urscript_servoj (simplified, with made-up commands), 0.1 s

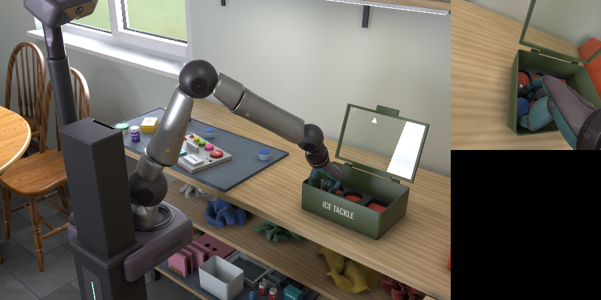R joints 49 27 5 95 23 37 -32, 473 -310 51, -9 22 -97, 89 -42 -18, 49, tips 15 15 125, 24 78 126, 6 79 125, -10 40 59, -22 40 54. Torso joints 598. Base. Camera -730 -1012 879, 67 60 -44, 66 -75 -2
servoj([0.8465, 0.4686, 0.0830, 1.6613, 0.4079, 0.6423, -0.5533])
rq_move(126)
set_thumb([0.015, 0.015, 0.125])
set_index([0.024, 0.078, 0.126])
set_middle([0.006, 0.079, 0.125])
set_ring([-0.010, 0.040, 0.059])
set_little([-0.022, 0.040, 0.054])
set_torso([0.598])
set_base([0.000, 0.000, 0.0000])

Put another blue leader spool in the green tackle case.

servoj([0.8221, 0.4086, 0.0618, 1.6218, 0.3773, 0.7323, -0.4944])
rq_move(118)
set_thumb([0.015, 0.013, 0.125])
set_index([0.024, 0.080, 0.125])
set_middle([0.006, 0.080, 0.125])
set_ring([-0.010, 0.041, 0.064])
set_little([-0.022, 0.039, 0.058])
